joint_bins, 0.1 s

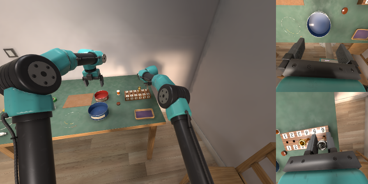R joints -15 67 47 -29 44 17, 914 -74 135, 48 9 -87, 17 -99 0, 26. L joints -6 36 75 -21 72 13, 699 307 269, 0 0 -100, 0 -100 0, 94. Camera 57 1 695, 79 1 -61, 1 -100 0

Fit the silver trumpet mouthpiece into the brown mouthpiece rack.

128 129 129 127 126 129 0 128 128 128 128 128 128 255
